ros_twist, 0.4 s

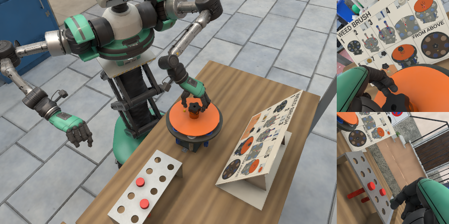R 475 -398 252, 48 -7 -87, 68 66 32, 27, tips 15 18 124, 15 76 125, 7 44 74, -10 40 66, -21 39 60. L 541 44 222, 0 -1 -100, -75 -66 1, 56, tips 15 -11 124, 24 -82 126, 7 -82 126, -10 -40 66, -21 -39 60. Base. Camera 1066 -374 966, -57 32 -76, 54 84 -5

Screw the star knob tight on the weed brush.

right_twist: {linear: {x: 0.000, y: 0.000, z: 0.000}, angular: {x: 0.00, y: 0.00, z: 0.00}}
right_gripper: {position: 0.027}
right_thumb: {thumb_x: 0.000, thumb_y: 0.000, thumb_z: 0.000}
right_index: {index_x: 0.000, index_y: 0.000, index_z: 0.000}
right_middle: {middle_x: 0.000, middle_y: 0.000, middle_z: 0.000}
right_ring: {ring_x: 0.000, ring_y: 0.000, ring_z: 0.000}
right_little: {little_x: 0.000, little_y: 0.000, little_z: 0.000}
left_twist: {linear: {x: 0.001, y: 0.000, z: -0.001}, angular: {x: 0.00, y: 0.00, z: 0.01}}
left_gripper: {position: 0.049}
left_thumb: {thumb_x: -0.001, thumb_y: -0.013, thumb_z: 0.000}
left_index: {index_x: 0.000, index_y: 0.014, index_z: 0.000}
left_middle: {middle_x: 0.000, middle_y: 0.013, middle_z: 0.000}
left_ring: {ring_x: 0.000, ring_y: 0.000, ring_z: 0.000}
left_little: {little_x: 0.000, little_y: 0.000, little_z: 0.000}
cmd_vel: {linear: {x: 0.000, y: 0.000}, angular: {z: 0.000}}
